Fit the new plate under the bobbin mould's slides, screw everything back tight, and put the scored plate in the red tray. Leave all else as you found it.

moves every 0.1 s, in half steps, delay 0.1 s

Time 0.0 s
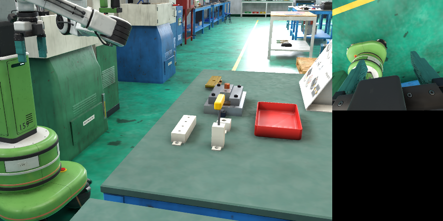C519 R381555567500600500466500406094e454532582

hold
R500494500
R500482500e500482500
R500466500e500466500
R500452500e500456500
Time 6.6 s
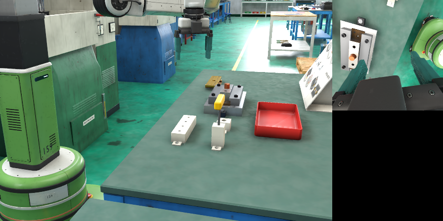C519 R525553557500600500401500483094e531515635

R589522561500536500500e461514553
R587520561500536498500e465508543
R583520557500534498500e474506530
R577518551500530498500e480502524
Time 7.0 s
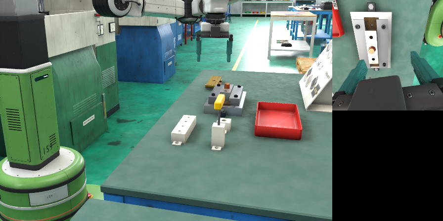C519 R544558570499600500400499509094e523518647

R557514539500524498500
R538508527502516498500
R522504514502510498500
R512502506
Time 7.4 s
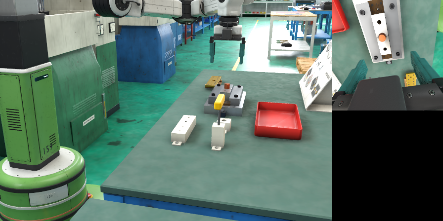C519 R555561578500600500403499525094e520518650

R506500502
R502498500500500500500
hold
hold
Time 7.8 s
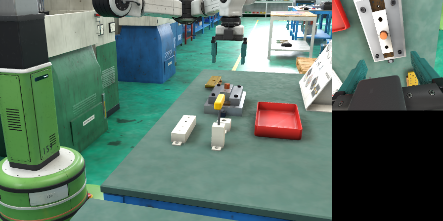C519 R556561578500600500403500526094e520518650

R500518498500500500460e498494504
R500540494500500500460e498502502
R500558494500498500460e498510500
R500568492e498522498
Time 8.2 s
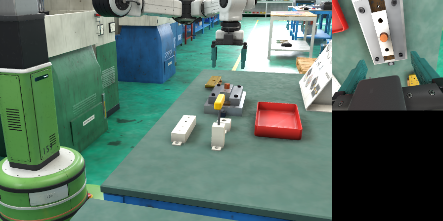C519 R556567577500600500403500526094e520518650

R502560494
R500546496498500500465
R500524498
hold
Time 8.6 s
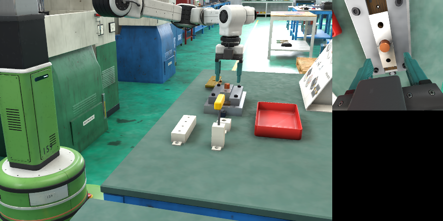C519 R557578576500600500403500525066e519523650

hold
hold
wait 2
R498512500
R498524500
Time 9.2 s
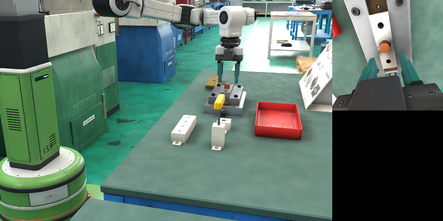C519 R557579576500600500403500525049e519524650

R500526500
R500522502
R500514502
R500506500
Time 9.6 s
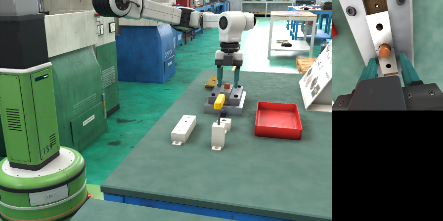C519 R557584576500600500403500525049e518527650

hold
R500498500500500500460
R500498500500500500460
R500498500500498500460
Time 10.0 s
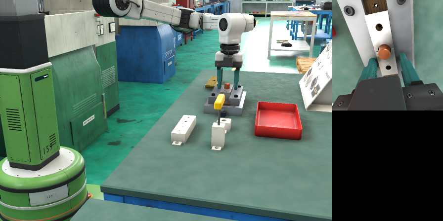C519 R557585576500600500403500525049e518527650

R500500500
R500500500500500500460
R500500500500500500465
hold
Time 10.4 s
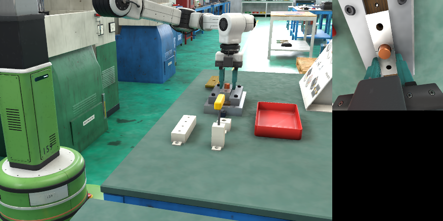C519 R557585576500600500403500524035e518527650

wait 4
R502500510
R504498520
R507498530
R509498536
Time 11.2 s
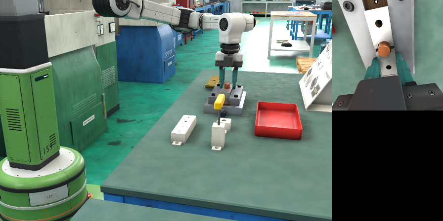C519 R557585578500600500403500524035e517527651

R511498546e478488526
R513498556
R513498560
R513498558
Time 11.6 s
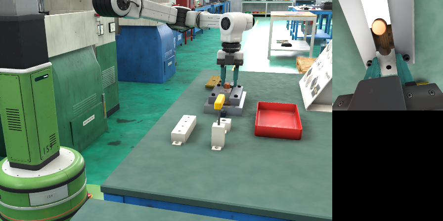C519 R560585588499600499403500524035e512526656

R511498550
R509498540
R506496524
hold
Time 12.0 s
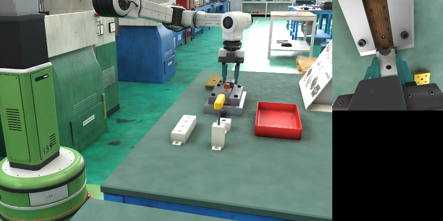C519 R562585599500600499403500524035e507525660

hold
hold
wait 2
R500494500
hold
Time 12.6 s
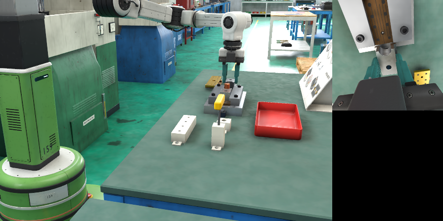C519 R563585600500600500403500524035e507525661

hold
R500496498
hold
R498494500
R492480508
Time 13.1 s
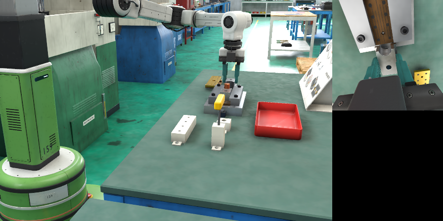C519 R563584600500600500403500524035e507525661

R484468520
R467474539e459478533
R453496555
R459528547500502500500
